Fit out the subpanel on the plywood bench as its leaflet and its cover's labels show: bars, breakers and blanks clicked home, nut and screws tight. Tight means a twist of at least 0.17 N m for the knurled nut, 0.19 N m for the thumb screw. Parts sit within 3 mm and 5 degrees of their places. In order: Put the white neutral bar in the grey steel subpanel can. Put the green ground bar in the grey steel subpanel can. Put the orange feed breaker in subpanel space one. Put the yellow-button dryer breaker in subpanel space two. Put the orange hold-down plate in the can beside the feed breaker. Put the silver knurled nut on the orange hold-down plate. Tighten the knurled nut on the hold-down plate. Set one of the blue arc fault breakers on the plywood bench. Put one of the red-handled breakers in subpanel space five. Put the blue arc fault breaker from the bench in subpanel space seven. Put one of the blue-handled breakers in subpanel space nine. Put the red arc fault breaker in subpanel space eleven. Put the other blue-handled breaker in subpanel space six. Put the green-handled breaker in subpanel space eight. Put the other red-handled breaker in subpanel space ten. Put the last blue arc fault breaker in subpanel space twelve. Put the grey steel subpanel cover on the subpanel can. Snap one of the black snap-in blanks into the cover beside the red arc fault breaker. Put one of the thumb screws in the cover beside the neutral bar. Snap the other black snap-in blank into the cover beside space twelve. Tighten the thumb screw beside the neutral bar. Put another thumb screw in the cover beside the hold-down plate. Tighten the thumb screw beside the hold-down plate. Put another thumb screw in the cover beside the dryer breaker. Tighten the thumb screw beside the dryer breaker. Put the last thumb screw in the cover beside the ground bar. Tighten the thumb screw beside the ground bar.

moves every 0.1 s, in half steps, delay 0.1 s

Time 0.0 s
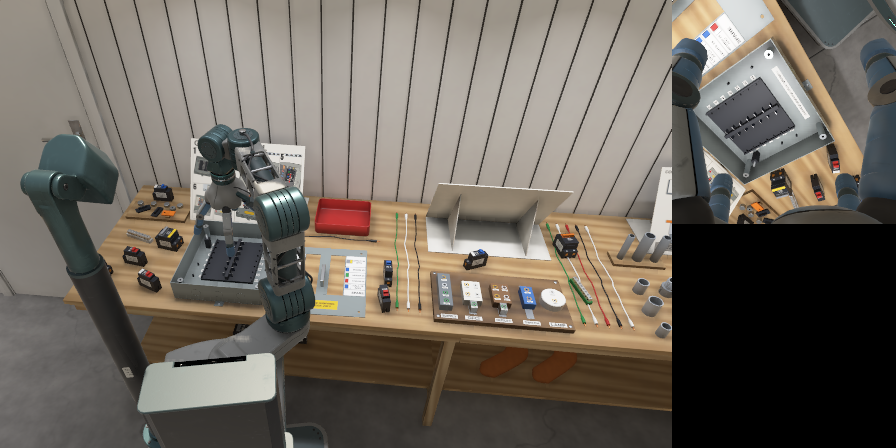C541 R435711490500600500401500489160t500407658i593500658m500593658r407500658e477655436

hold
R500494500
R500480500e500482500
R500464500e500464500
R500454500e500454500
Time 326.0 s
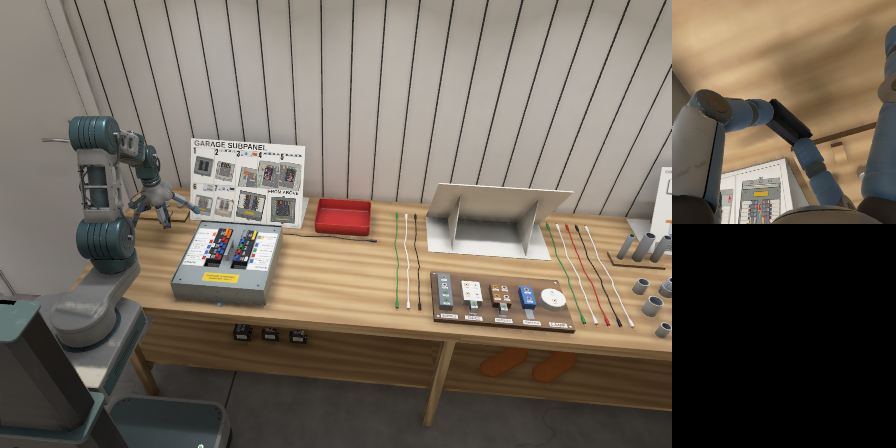C541 R357762563505600503468499595034t500474658i609500649m500527658r391500649e354651506

R552474431497456500500
R563494417499446502500
R564498413499444502500
R565500411500444500500
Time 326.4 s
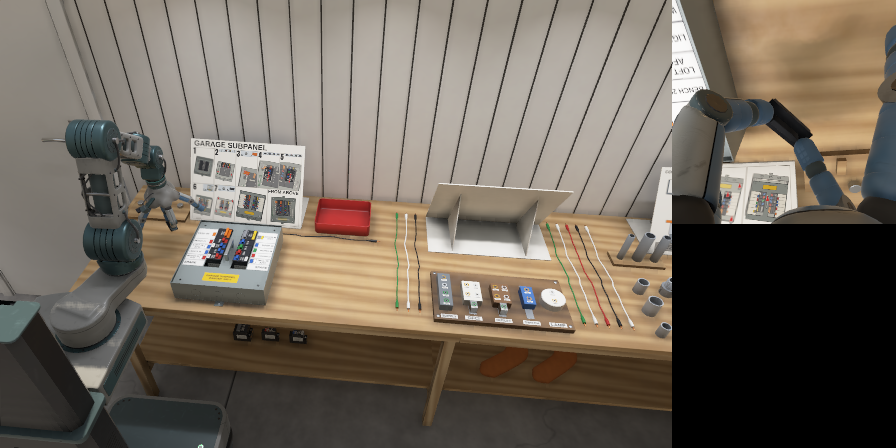C541 R369759546503600504436499577034t500474658i609500649m500527658r391500649e363646490

R566500414500444500500
R565500411500444500500
R565500411498446499500e545496421
R564500413498446499500e558498418
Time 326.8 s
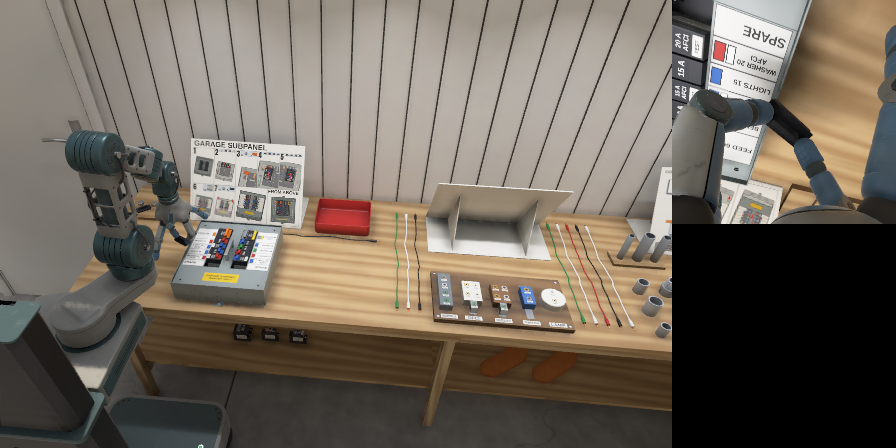C541 R383759528502600505410499544034t500474658i609500649m500527658r391500649e372645472

R567500416500446500500e566500417
R575500432500454500500e562500435
R577500454500466500500e554502461
R571512482e547506496
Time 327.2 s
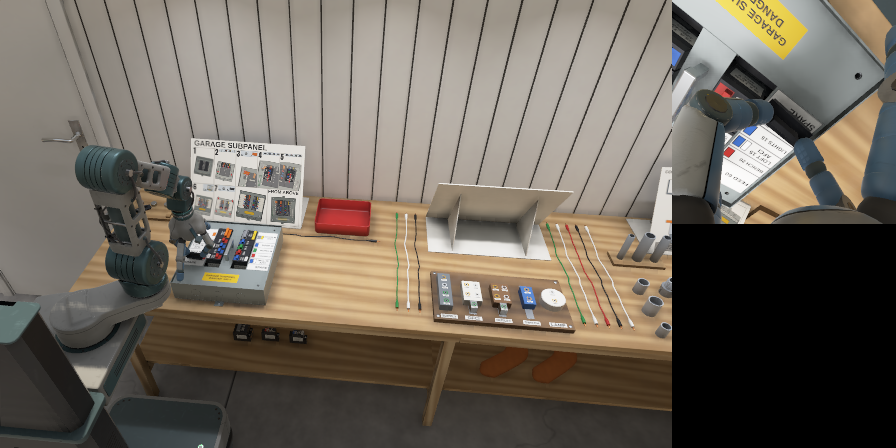C541 R399759513500600506401499512034t500474658i609500649m500527658r391500649e385645458

R560522502500496500500e538510523
R535518507500500500500
R513506503
hold
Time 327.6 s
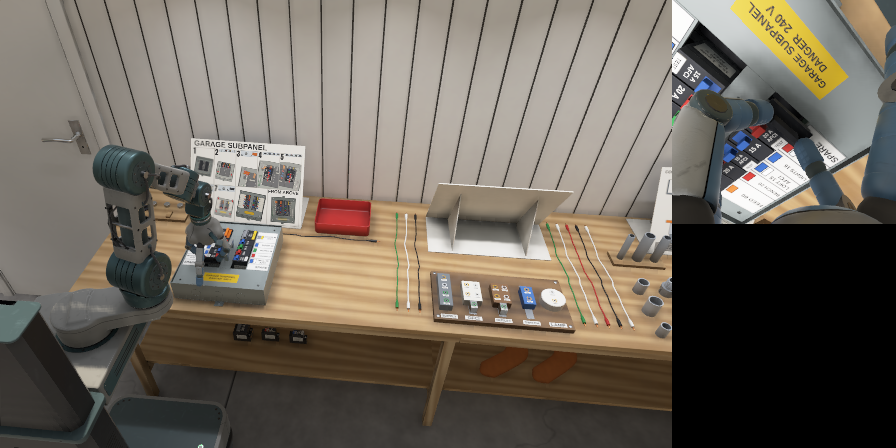C541 R407762514499600506400499509034t500474658i609500649m500527658r391500649e390646462

R500500500
hold
R499504502
R499506502
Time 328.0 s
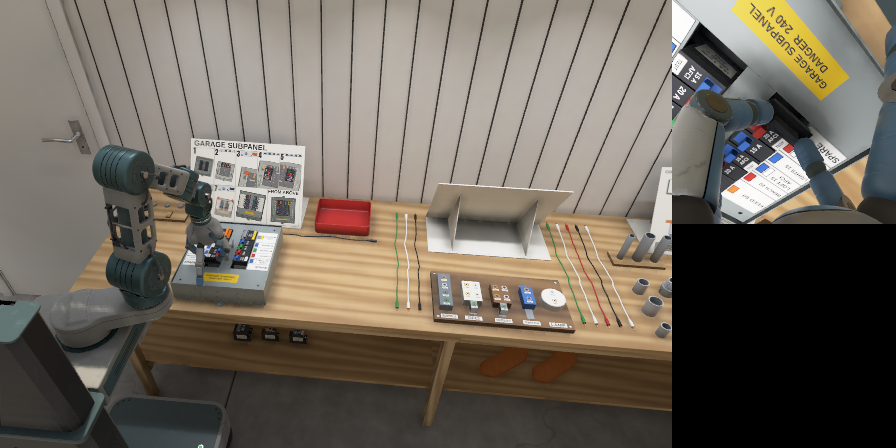C541 R407762514500600506400499510034t500474658i609500649m500527658r391500649e390646462

R500510503
R500510503
R500510500503498500500
R500510500
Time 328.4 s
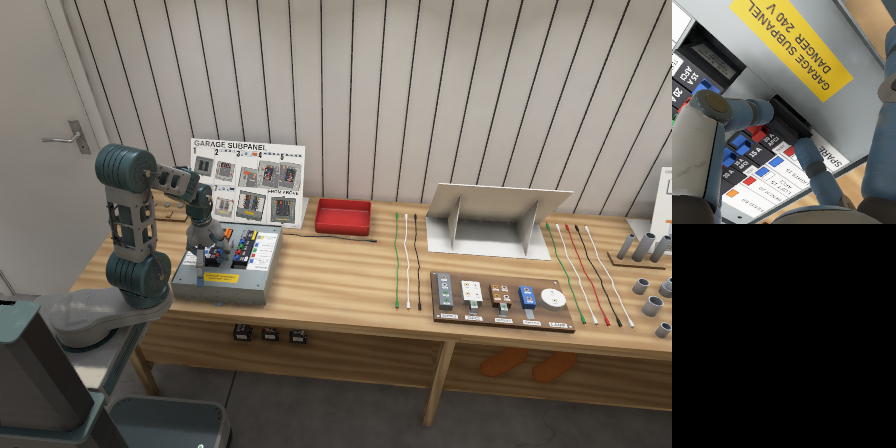C541 R407765514500600506400499509034t500474658i609500649m500527658r391500649e390647464

R500510500500500500500
R500510500
R500510500
R500510500e509506502
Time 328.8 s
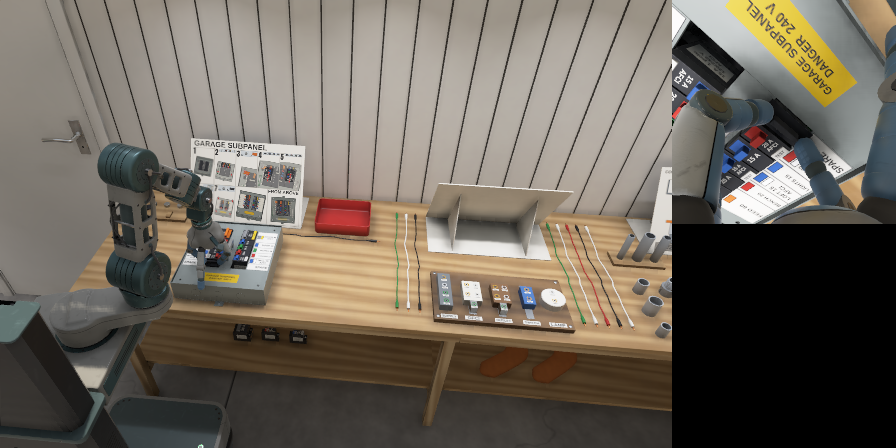C541 R407766514500600507400499509034t500474658i609500649m500527658r391500649e391647465

R500514500
R500518500
R500500503
R499498502
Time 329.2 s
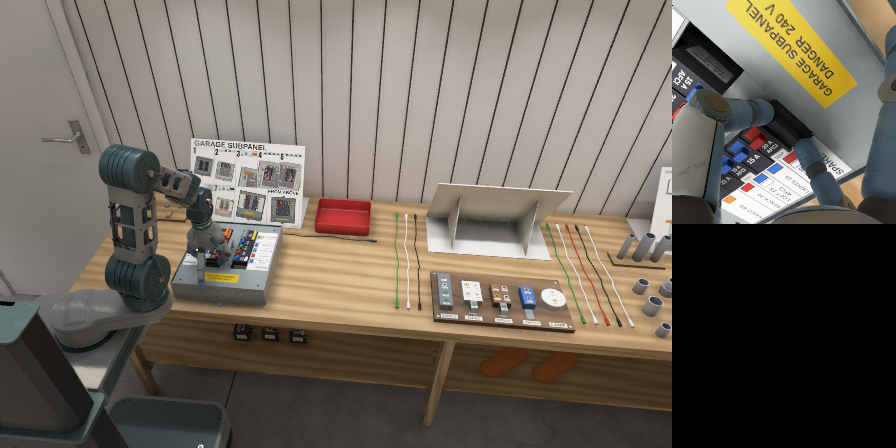C541 R407766514500600506400499509034t500474657i609500649m500527658r391500649e392648465

hold
R500500500
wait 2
R500498500
hold
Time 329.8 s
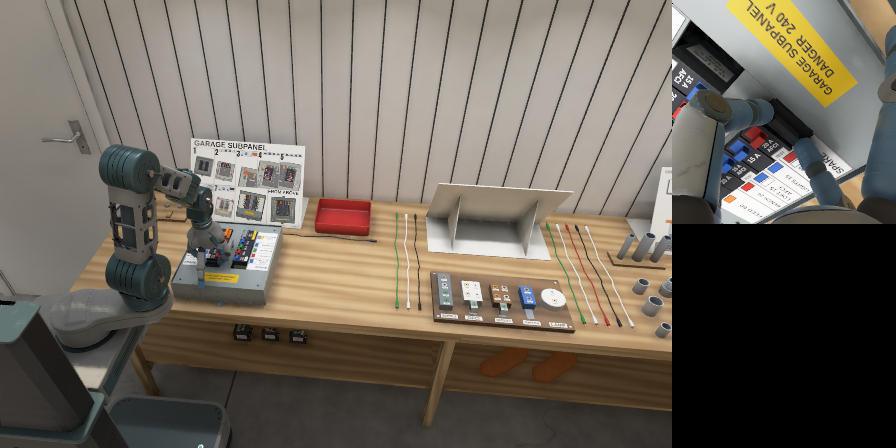C541 R407766514500600506400499509034t500474658i609500649m500527658r391500649e392648464

R498496499
hold
hold
hold
Rt500503499
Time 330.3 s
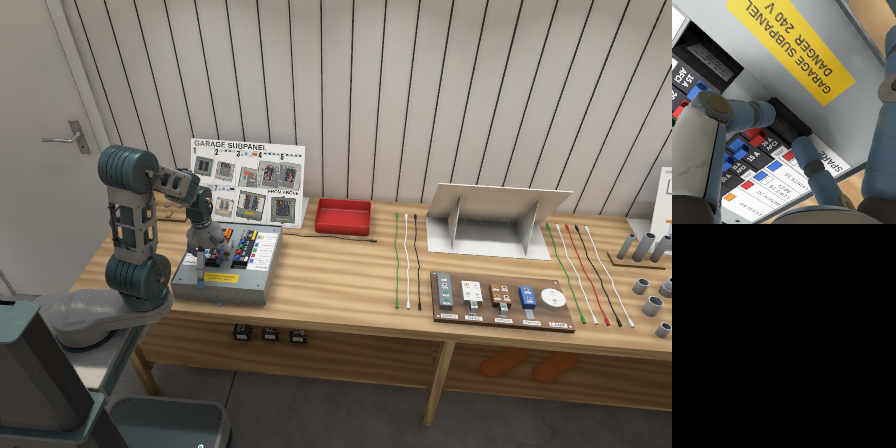C541 R407766514500600506400499509028t500477657i609500649m500524657r391500649e392647464

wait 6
R500502500t500501499m500498499
Rt500501500m500501500
Rt500498500m500502500
R498492499t500496500m500504500
R496456502t500493500i504500497m500506500r496500497
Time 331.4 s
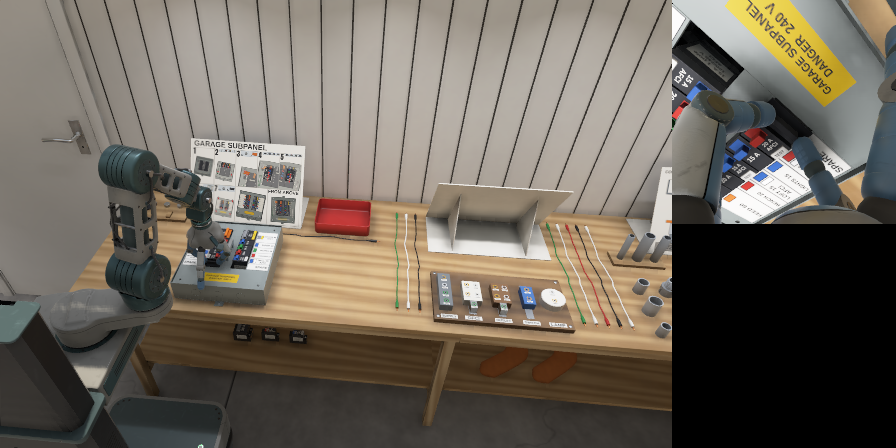C541 R407766514500600506400499509031t500475657i609500649m500525657r391500649e391647464

R491424508i509500493r492500494
R470432525t500496501i511500492r491500494
R448458543t500503501i511500491m500496501r488500491
R429482561m500496501
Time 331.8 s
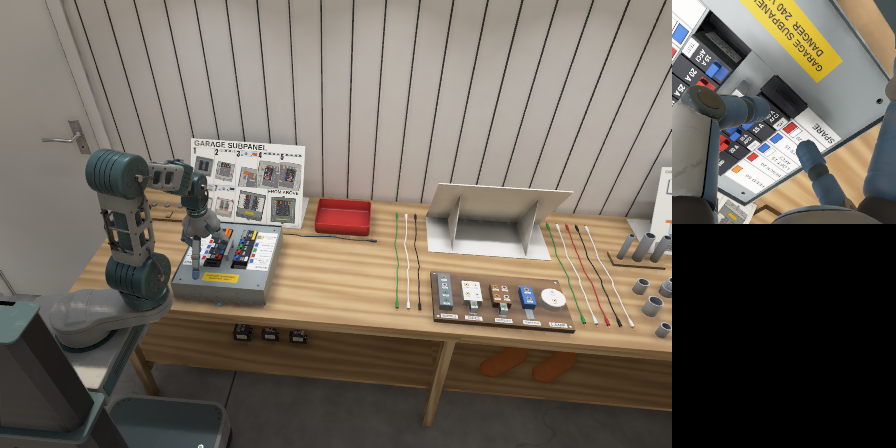C541 R402753517500600507400499509042t500469657i619500643m500530657r383500644e387645458

R420494569t500505500m500496500
R416500571t500504499i501500499m500495498r499500500
R416500571t500502500i501500499m500499500r499500499
R417500569
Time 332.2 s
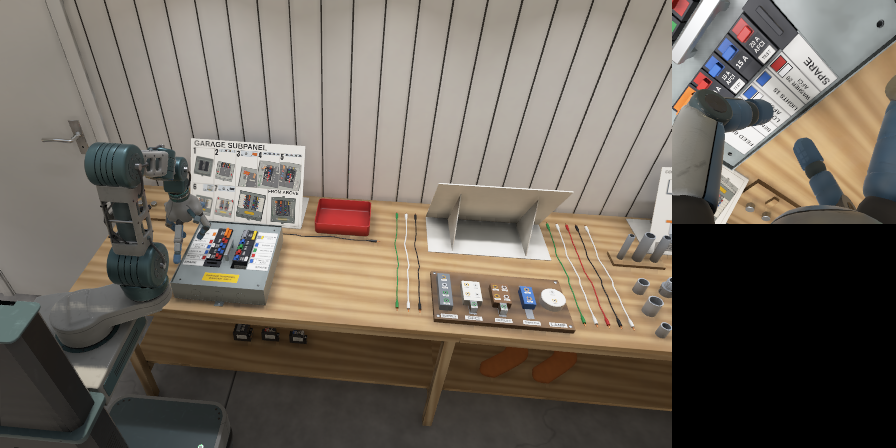C541 R385752532500600506400499509031t500475657i623500639m500525657r376500638e382646470

R418500570
R420500575500506500500
R425500578499514502500
R433500584499522502500
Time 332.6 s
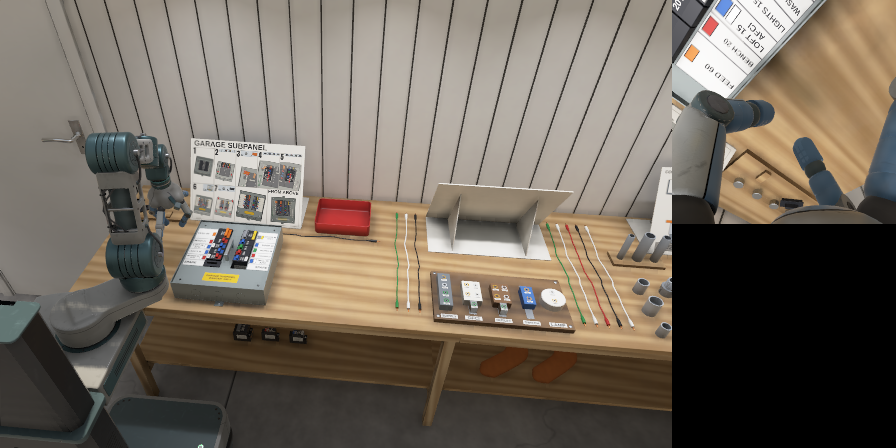C541 R368752547500600505401500513032t500475658i624500638m500526658r375500638e374648486

R439500589500530503500
R441500591499534502500
R441500591499536502500
R442502592499536502500
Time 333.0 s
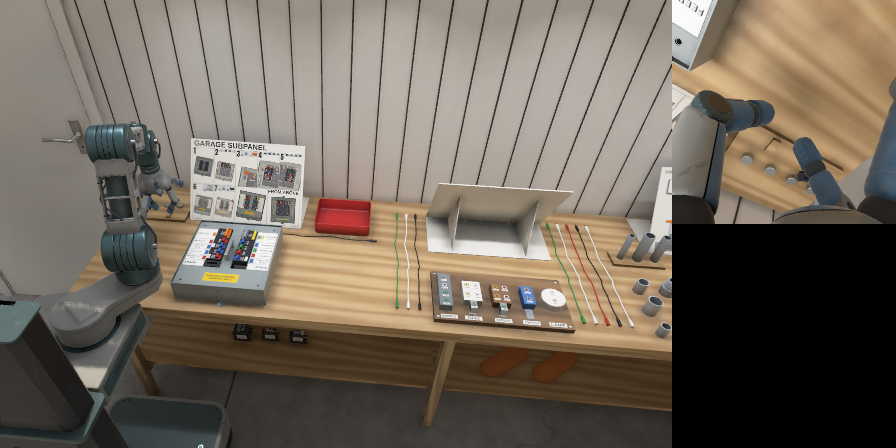C541 R355752566500600503406499535032t500475658i624500638m500526658r375500638e364654504

R442502592499534502500
R442500592499534502500
R442500592500536500500
R443500590498536499500
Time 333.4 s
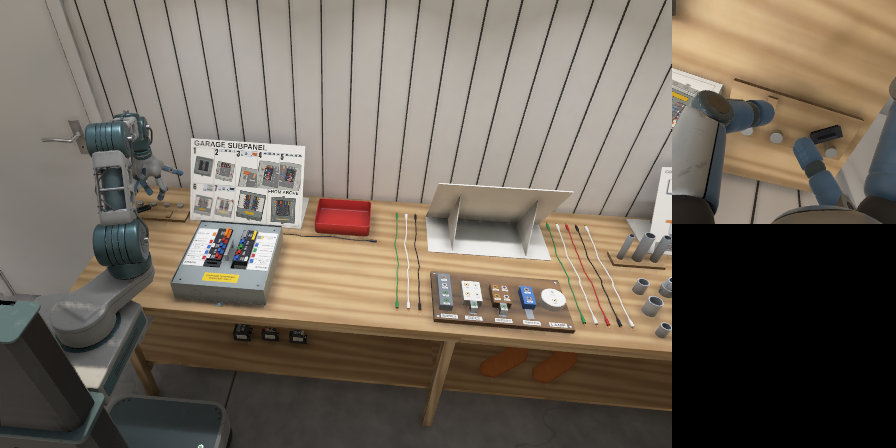C541 R342752586500600501419499558032t500475658i624500638m500526658r375500638e354664521

R446504584500534500500
R455516569500526500500
R469528549500518500500
R483546528502510501500
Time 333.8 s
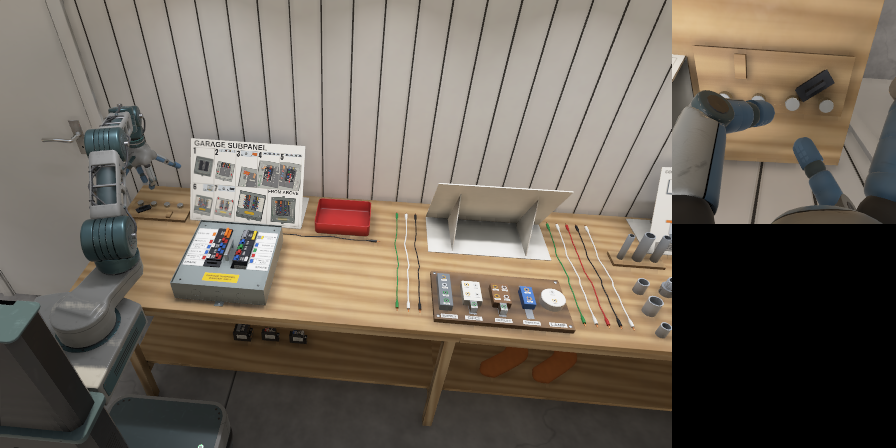C541 R331754602500600499434501575032t500475658i624500638m500526658r375500638e344678534

R493562512
R499566504
R500562500e505526509
R500538500
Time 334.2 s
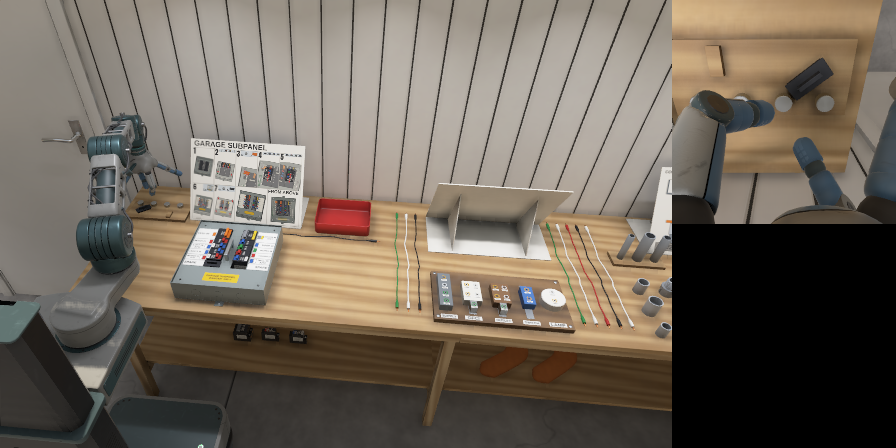C541 R330767605500600499436500577032t500475658i624500638m500526658r375500638e343684537

R503512500
R500500500
hold
R500504500
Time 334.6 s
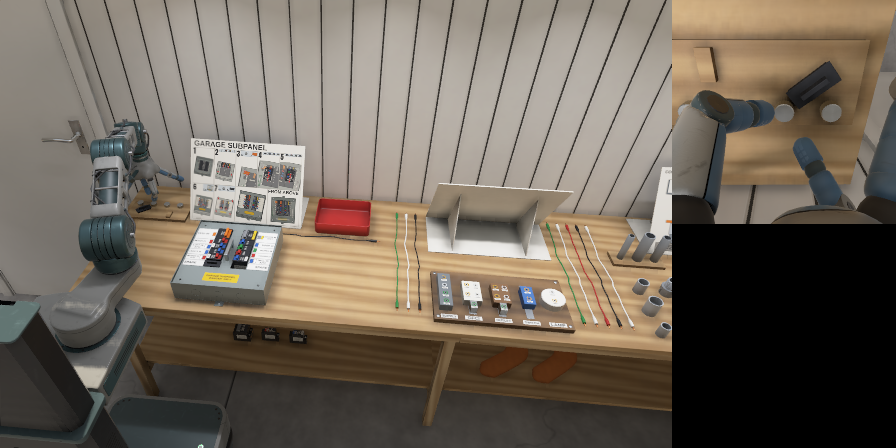C541 R330770605500600500436500577032t500475658i624500638m500526658r375500638e344685537

R498522499
R498544499501498498500
R498548499
R500536500
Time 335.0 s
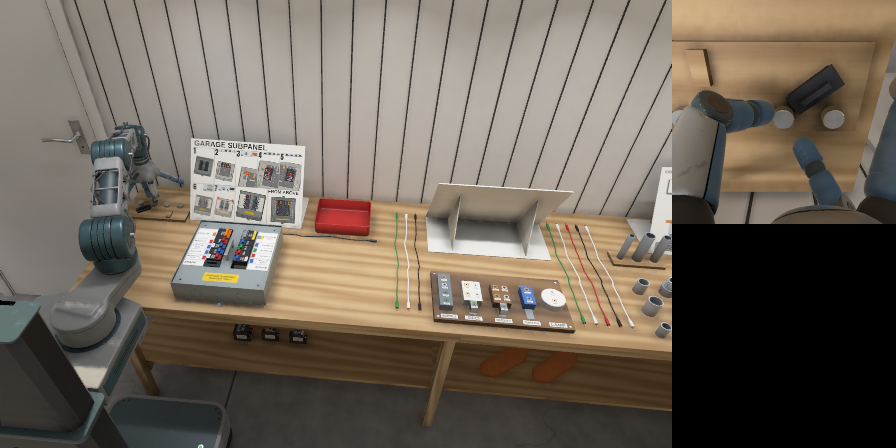C541 R330777605500600500435500576032t500475658i624500638m500526658r375500638e343688538

R501520498
hold
R500502500t500499500
Rt500506500m500494500
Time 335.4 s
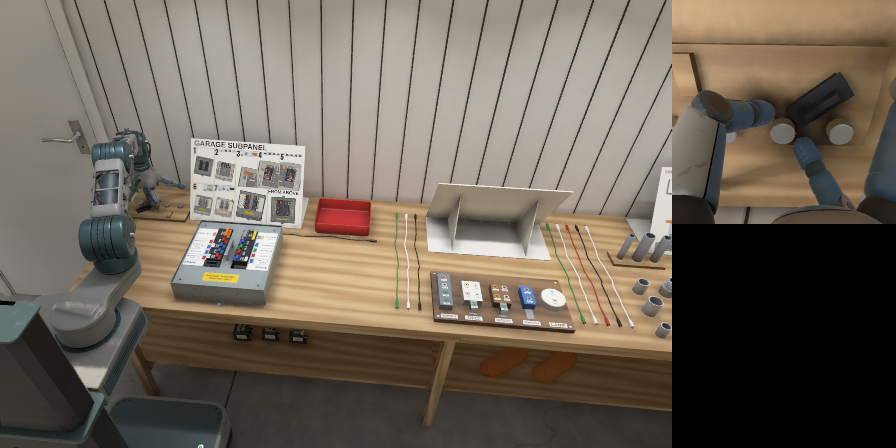C541 R330780605500600501435500576031t500475657i624500638m500526658r375500638e343689539

Rt500502499m500497499
Rt500505498i497500503m500492497r502500502
Rt500507497i493500506m500488495r506500506
Rr507500506
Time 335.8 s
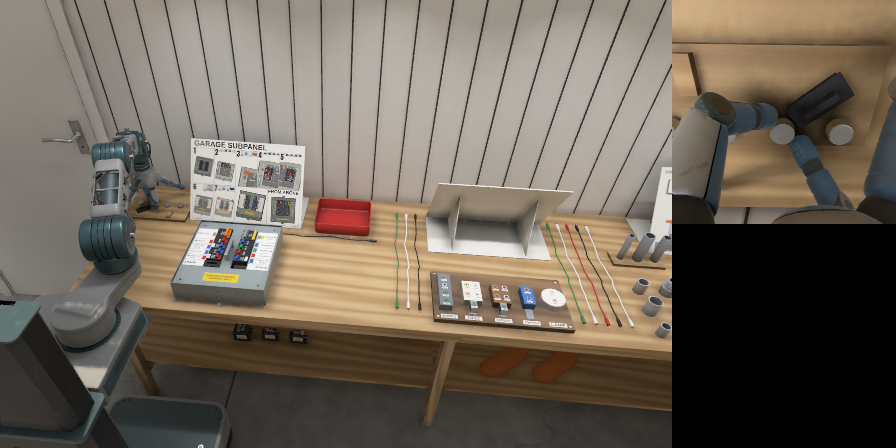C541 R330780605500600500435500576019t500480656i622500640m500518655r377500639e343689539

Ri493500506m500493497r507500506
Ri493500505r507500505
Ri493500505r507500505
Ri493500505r507500505
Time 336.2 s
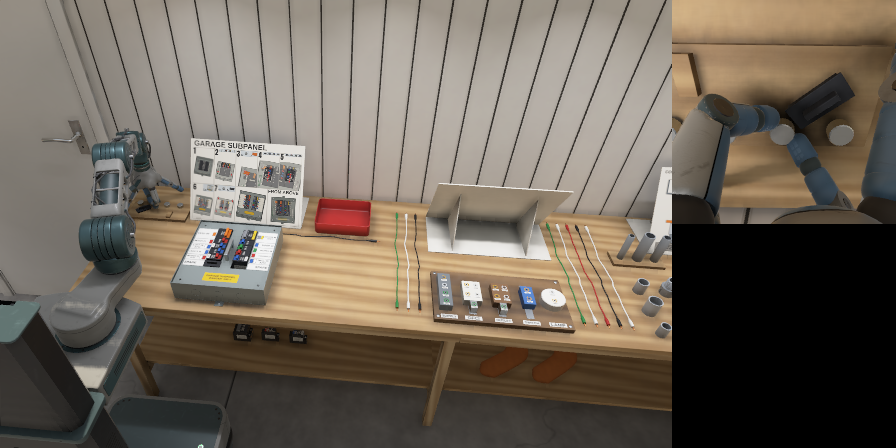C541 R330780605500600500435500576017t500481656i613500647m500517655r386500647e343689539

R500498500i493500505r507500505
R500496500i493500505r507500505
R500490500
R500486500t500505498i499500500
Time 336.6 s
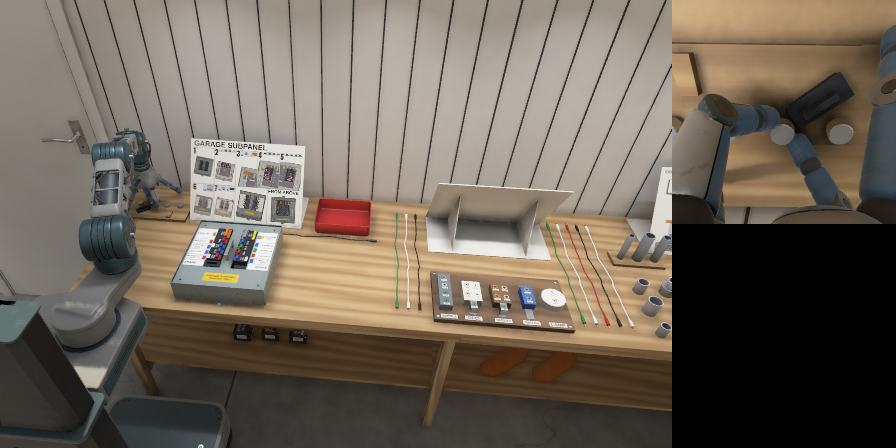C541 R330779605500600500435500576017t500481656i606500652m500517655r394500652e343688538

R500482500i503500498r499500499
R500476500
R500460500
R500448500i502500499r502500501
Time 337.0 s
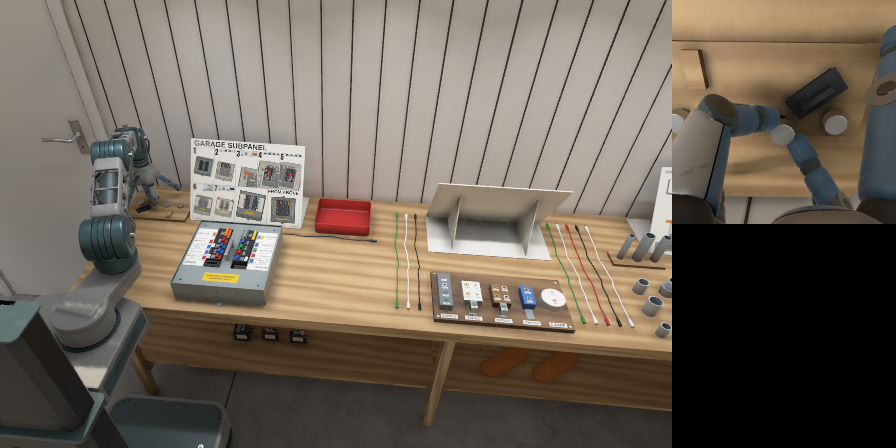C541 R330773605500600501435500576017t500482656i608500651m500518656r393500651e343686537

R501464498r504500502
hold
R500500500r504500502
Rr504500502
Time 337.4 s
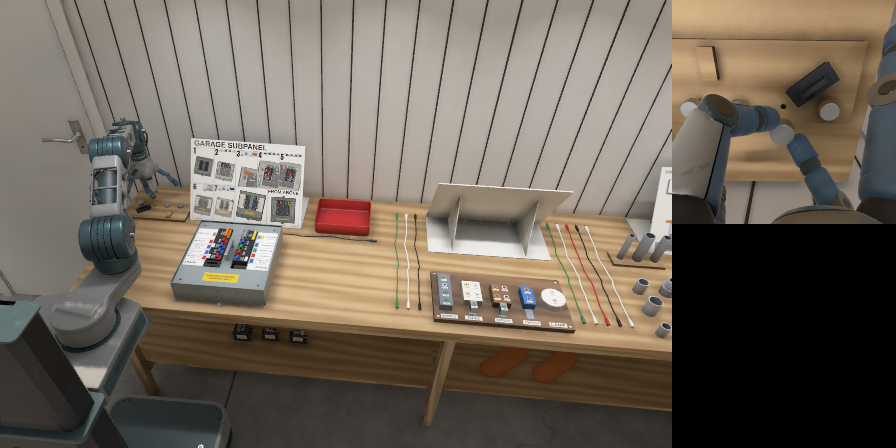C541 R330769605500600501435500576017t500482656i609500650m500518656r397500653e343684537

R500492500
R504462495r504500502
R510432485500504500500
R525440456500514500500
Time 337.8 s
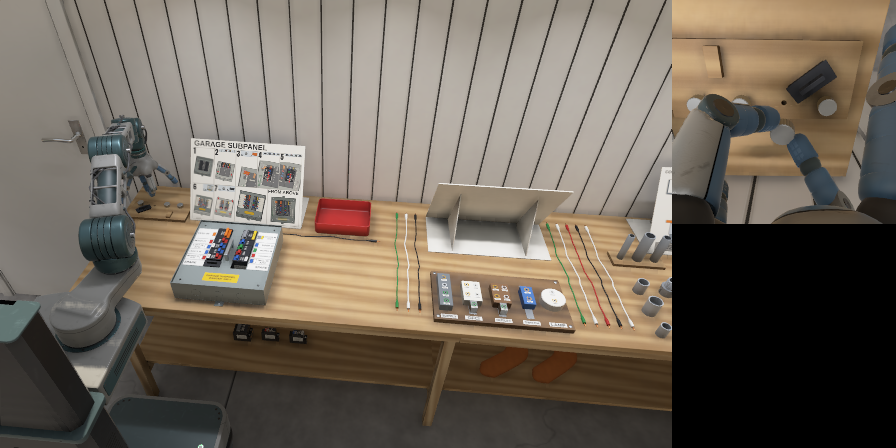C541 R331761604500600501436500577017t500482656i609500650m500518656r401500655e344679534

R540470427498522499500
R551492410497528500500
R555498406499528502500
R554498403499528502500
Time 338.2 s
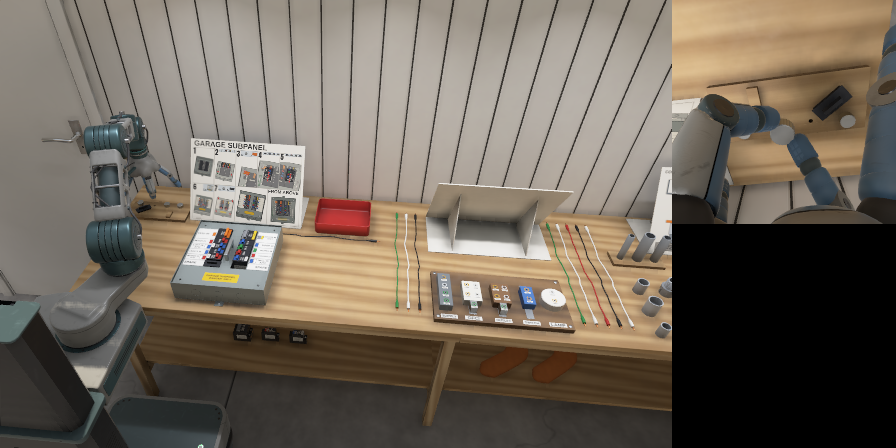C541 R340758586500600501452499588017t500482656i609500650m500518656r402500656e353664521

R554498403497528500500
R553500404497530500500
R555500406497530500500e545466431
R555498406497528500500
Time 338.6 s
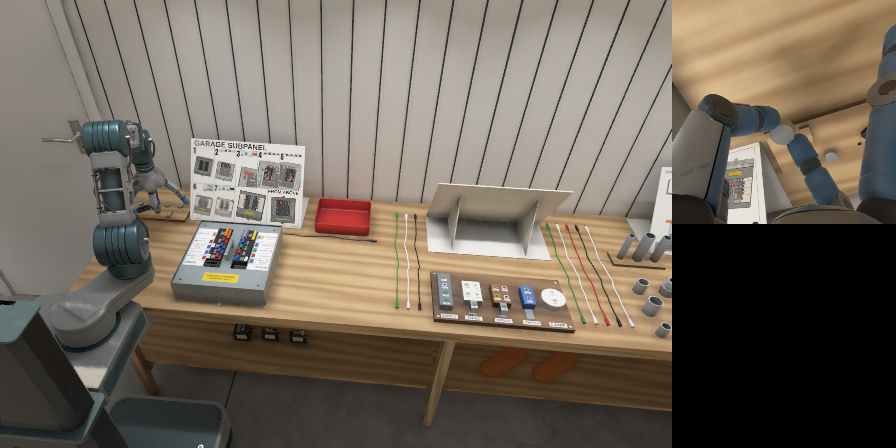C541 R352758565500600501472499596017t500482656i609500650m500518656r402500656e362654505

R556498404497528500500
R552500406497528500500
R554500407497528500500
R556500407497528500500
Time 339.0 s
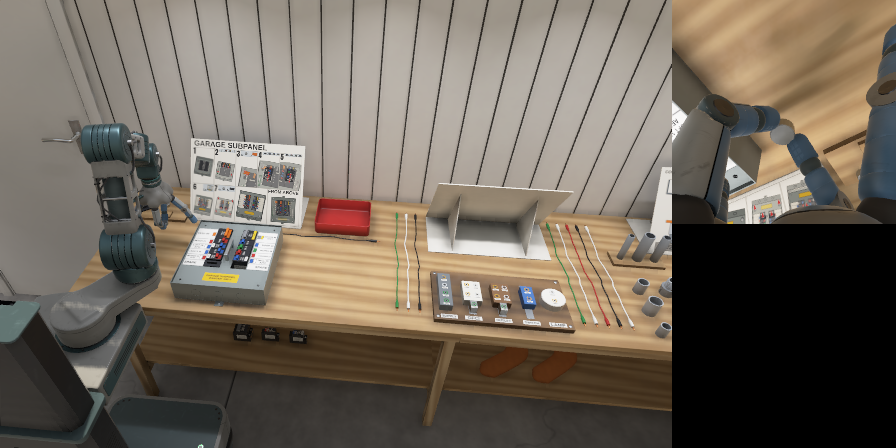C541 R364758545500600500493500600017t500482656i609500650m500518656r402500656e370648489

R558500408497528500500
R565498419498528499500
R577498429498530499500
R589500440497530500500
